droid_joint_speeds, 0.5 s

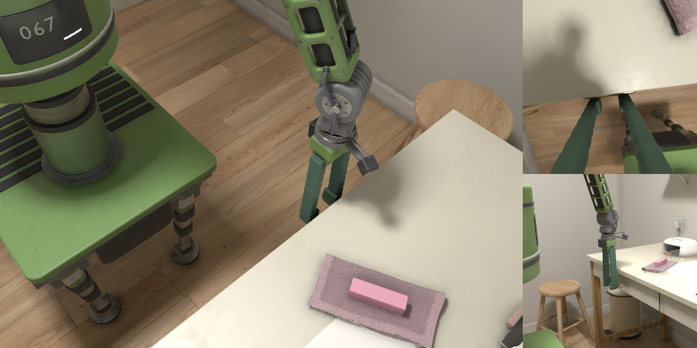R joints -27 83 73 0 24 27, 610 277 34, -1 0 -100, 0 -100 0, 44. Torso joints 110. Camera 945 -190 856, -46 41 -79, 66 75 1

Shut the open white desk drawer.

[-0.10, -0.31, 0.56, -0.02, -0.26, 0.12, 0.38, 0.000]
